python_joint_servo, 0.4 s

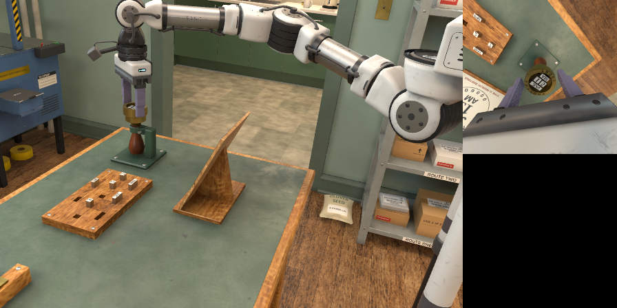R joints 17 106 -97 62 -73 91 -24, 867 156 141, 0 0 -100, 93 -37 0, 69. Torso joints 674. Base. Camera 169 831 497, 46 -77 -44, -83 -55 8
arm.servo_j([0.299, 1.843, -1.698, 1.078, -1.273, 1.585, -0.425])
arm.gripper.move(0.069)
torso.move(0.674)
base.move(0.000, 0.000, 0.000)

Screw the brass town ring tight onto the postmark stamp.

arm.servo_j([0.307, 1.842, -1.698, 1.087, -1.274, 1.582, -0.424])
arm.gripper.move(0.029)
